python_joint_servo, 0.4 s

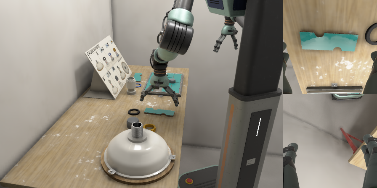R joints 6 0 109 0 -115 -90, 432 -237 203, 0 0 -100, 0 100 0, 126, tips 0 -75 146, 12 74 147, -12 74 147. L joints -50 28 119 19 -67 -109, 147 331 61, 0 0 -100, 56 83 0, 126, tips 0 89 137, 12 -88 138, -12 -88 138. Torso joints 881. Base. Camera -888 765 643, 86 -28 -43, -32 -95 -1
right.servo_j([0.101, -0.001, 1.897, -0.003, -1.999, -1.572])
right.gripper.move(0.126)
right.move_thumb(0.000, -0.075, 0.146)
right.move_index(0.012, 0.074, 0.147)
right.move_middle(-0.012, 0.074, 0.147)
left.servo_j([-0.871, 0.493, 2.076, 0.333, -1.163, -1.906])
left.gripper.move(0.126)
left.move_thumb(0.000, 0.089, 0.137)
left.move_index(0.012, -0.088, 0.138)
left.move_middle(-0.012, -0.088, 0.138)
torso.move(0.881)
base.move(0.000, 0.000, 0.000)

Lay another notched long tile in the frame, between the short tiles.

right.servo_j([0.101, -0.001, 1.896, -0.003, -1.998, -1.572])
left.servo_j([-0.799, 0.383, 1.928, 0.289, -1.108, -2.012])
left.move_thumb(0.000, 0.090, 0.137)
